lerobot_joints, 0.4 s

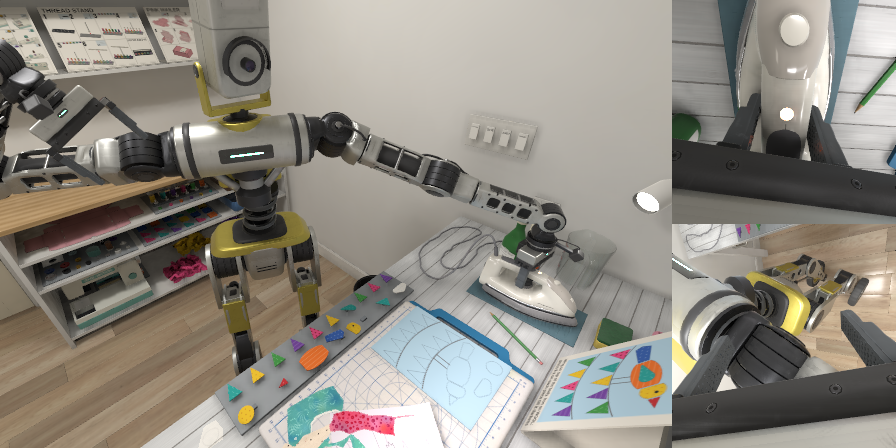R joints 137 96 -73 134 -16 105 -139, 127 -241 1264, -8 55 -83, 48 -71 -52, 110. L joints 42 58 -13 17 52 -77 -36, 329 705 840, 1 0 -100, 29 -96 0, 44. Torso joints 477. Base. Camera 832 -6 1489, -81 24 -54, 29 96 -2
{"right_j1.pos": 137.1, "right_j2.pos": 96.0, "right_j3.pos": -72.6, "right_j4.pos": 134.5, "right_j5.pos": -16.1, "right_j6.pos": 105.4, "right_j7.pos": -139.0, "right_grip.pos": 100, "left_j1.pos": 42.4, "left_j2.pos": 58.2, "left_j3.pos": -13.0, "left_j4.pos": 16.7, "left_j5.pos": 52.0, "left_j6.pos": -76.6, "left_j7.pos": -36.3, "left_grip.pos": 40, "t1.pos": 477.3, "forward.pos": 0.0, "left.pos": 0.0, "turn_left.pos": 0.0}

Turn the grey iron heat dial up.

{"right_j1.pos": 137.1, "right_j2.pos": 95.9, "right_j3.pos": -72.5, "right_j4.pos": 134.4, "right_j5.pos": -16.0, "right_j6.pos": 105.4, "right_j7.pos": -138.9, "right_grip.pos": 100, "left_j1.pos": 44.6, "left_j2.pos": 58.2, "left_j3.pos": -16.7, "left_j4.pos": 14.6, "left_j5.pos": 53.7, "left_j6.pos": -76.1, "left_j7.pos": -7.6, "left_grip.pos": 36, "t1.pos": 476.7, "forward.pos": 0.0, "left.pos": 0.0, "turn_left.pos": 0.0}
